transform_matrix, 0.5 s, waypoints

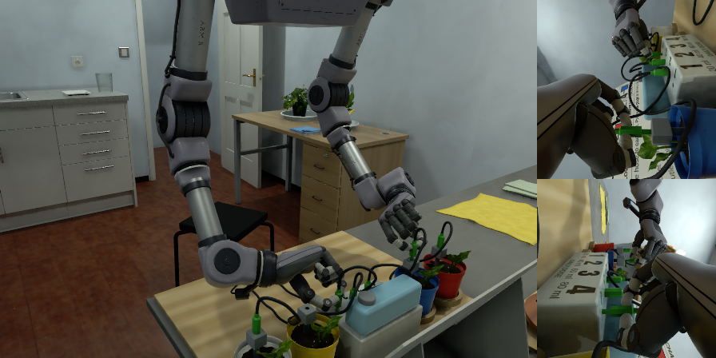R 307 -117 110, 77 41 -48, -26 90 35, 2, tips 14 32 109, 21 54 110, 5 45 62, -12 43 55, -28 40 51. L 317 72 153, 88 -18 -44, 2 93 -36, 1, tips 13 -33 108, 22 -54 109, 5 -45 63, -12 -43 55, -28 -40 51. Base. Camera 723 -581 541, -77 55 -32, 57 82 1
right matrix: -0.577 -0.260 0.774 0.307 0.148 0.899 0.412 -0.117 -0.803 0.352 -0.480 0.110; gripper: 0.002; thumb: 0.014 0.032 0.109; index: 0.021 0.054 0.110; middle: 0.005 0.045 0.062; ring: -0.012 0.043 0.055; little: -0.028 0.040 0.051
left matrix: -0.473 0.019 0.881 0.317 -0.307 0.934 -0.185 0.072 -0.826 -0.358 -0.436 0.153; gripper: 0.001; thumb: 0.013 -0.033 0.108; index: 0.022 -0.054 0.109; middle: 0.005 -0.045 0.063; ring: -0.012 -0.043 0.055; little: -0.028 -0.040 0.051
base: 0.000 0.000 0.000

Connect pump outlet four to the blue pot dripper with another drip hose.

right matrix: -0.577 -0.259 0.774 0.307 0.148 0.899 0.411 -0.118 -0.803 0.352 -0.481 0.104; gripper: 0.000; thumb: 0.016 0.043 0.104; index: 0.020 0.044 0.104; middle: 0.005 0.044 0.063; ring: -0.012 0.042 0.056; little: -0.027 0.040 0.050
left matrix: -0.474 0.019 0.880 0.316 -0.308 0.933 -0.185 0.073 -0.825 -0.359 -0.436 0.146; gripper: 0.000; thumb: 0.017 -0.047 0.101; index: 0.021 -0.041 0.100; little: -0.027 -0.040 0.051
